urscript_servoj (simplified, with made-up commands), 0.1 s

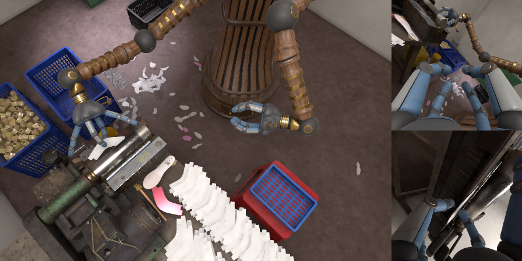R joints 66 56 -30 65 80 -84 -46, 775 -720 868, 75 43 -50, 52 8 85, 23, tips 0 -21 179, 146 0 157, 0 21 178, -146 0 157. L joints -44 104 130 87 -61 -116 31, 659 -175 887, -26 -94 -21, -17 -17 97, 44, tips 0 31 179, 32 0 179, 0 -32 179, -32 0 179. Torso joints 124. Camera 1117 -350 1846, -37 0 -93, 0 100 0
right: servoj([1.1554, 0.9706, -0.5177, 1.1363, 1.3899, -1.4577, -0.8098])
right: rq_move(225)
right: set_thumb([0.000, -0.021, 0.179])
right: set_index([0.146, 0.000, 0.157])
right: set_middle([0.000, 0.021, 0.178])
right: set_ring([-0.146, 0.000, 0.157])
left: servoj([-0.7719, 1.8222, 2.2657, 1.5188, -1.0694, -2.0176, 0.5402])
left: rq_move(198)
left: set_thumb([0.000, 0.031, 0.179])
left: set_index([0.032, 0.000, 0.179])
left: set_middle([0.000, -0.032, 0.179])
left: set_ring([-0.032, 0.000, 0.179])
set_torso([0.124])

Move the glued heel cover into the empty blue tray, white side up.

right: servoj([1.1526, 0.9747, -0.5164, 1.1295, 1.3904, -1.4568, -0.8119])
right: rq_move(236)
right: set_thumb([0.000, -0.016, 0.179])
right: set_middle([0.000, 0.017, 0.179])
left: rq_move(197)
left: set_ring([-0.033, 0.000, 0.179])
